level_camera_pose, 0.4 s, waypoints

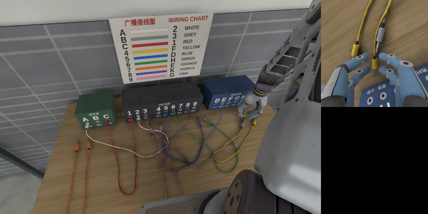R 467 607 519, 0 100 -1, -96 0 28, 20, tips 19 -18 146, 18 18 146, -18 18 146, -18 -18 146. Base. Head -10 47. Camera 637, 0 73 68, 100 0 0
R617652380500600499404500528020t500500500i500500500m500500500r500500500 B500500500 E500500

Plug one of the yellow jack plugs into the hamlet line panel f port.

R617656380500600500405500530021
